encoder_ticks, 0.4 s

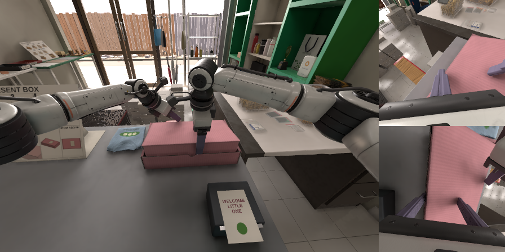R joints 94 21 -83 85 82 -94 -25, 545 -82 898, 20 -1 -98, 98 -4 20, 101. L joints 95 12 -103 51 -68 44 -16, 713 -10 888, 43 -50 -76, -76 -65 0, 0. Torso joints 261. Base. Head -6 36. Camera 155 -9 1246, 81 -8 -59, -10 -99 0
3112,2293,1103,3012,2981,981,1764,101,3132,2184,877,2629,1277,2552,1861,0,261,0,0,2048,1980,2458

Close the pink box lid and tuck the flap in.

3111,2286,1094,2986,3021,975,1749,100,3125,2178,875,2620,1279,2561,1855,4,260,0,0,2048,1980,2459
